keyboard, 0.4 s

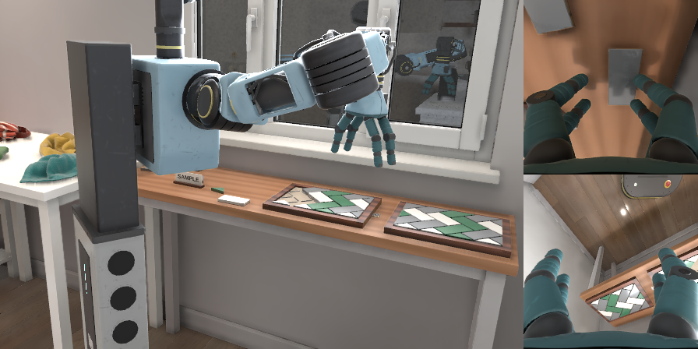R 219 231 970, 0 100 0, -53 0 85, 112, tips 19 -66 131, 19 66 131, -19 66 131, -19 -66 131. L -262 462 1749, 0 100 0, 44 0 90, 54, tips 19 35 131, 19 -35 131, -19 -35 131, -19 35 131. Base. Camera 506, 1 28 96, 100 -3 0

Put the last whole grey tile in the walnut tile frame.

L> d1 f10 w7 x1
